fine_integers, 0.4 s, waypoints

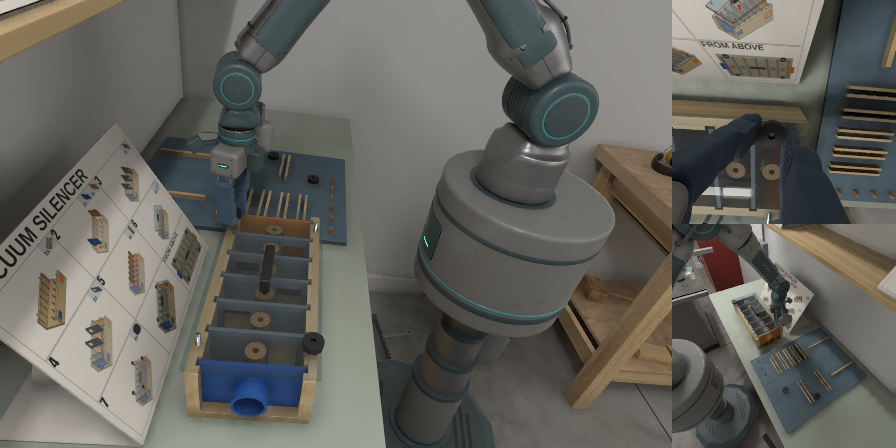R 561 143 127, 0 0 -100, -9 -100 0, 29. Base. Camera 353 820 621, 2 -81 -58, -98 -12 14
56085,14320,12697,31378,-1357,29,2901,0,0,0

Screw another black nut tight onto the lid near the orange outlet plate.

55841,14348,12758,31109,-4212,63,2093,12,7,1
